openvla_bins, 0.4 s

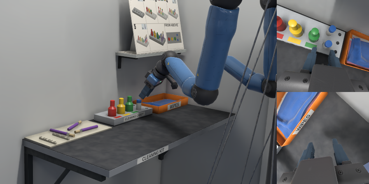R 309 13 2033, -37 82 44, 91 22 36, 50. L 29 11 1879, -49 69 53, 49 -28 82, 34. Base. Camera 517, 5 -98 -21

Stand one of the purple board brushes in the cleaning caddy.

128 128 128 128 128 128 135 126 128 121 133 117 121 92 128 128 128
